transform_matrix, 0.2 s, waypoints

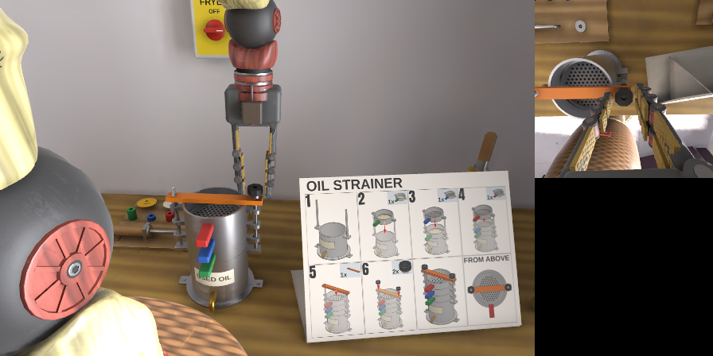R 454 -42 1016, 0 0 -100, 20 -98 0, 37. Camera -84 -196 1301, 87 21 -44, 24 -97 0
matrix: 0.980 0.201 -0.001 0.454 0.201 -0.980 -0.001 -0.042 -0.002 0.001 -1.000 1.016; gripper: 0.037

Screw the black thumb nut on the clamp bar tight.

matrix: 0.766 0.642 -0.002 0.454 0.642 -0.766 -0.003 -0.042 -0.003 0.001 -1.000 1.017; gripper: 0.038
